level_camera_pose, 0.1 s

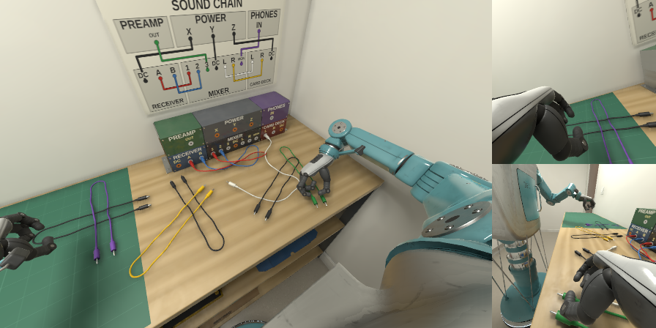R 218 484 336, 8 79 -61, -99 0 -12, 12, tips 17 28 107, 17 66 108, 6 43 74. L -436 393 175, 5 88 47, 74 29 -61, 12, tips 17 -28 107, 17 -66 108, 6 -44 74. Base. Head -31 45. Camera 512, 0 71 71, 100 0 0
R554621334508579439401500488012t500500500i500500500m500500500 L391598294505588547574529439012t500500500i500500500m500500500 B500500500 E500500

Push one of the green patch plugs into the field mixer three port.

R554624333508579439401500486012 L391598294504588547574529439012t499500500 E501500
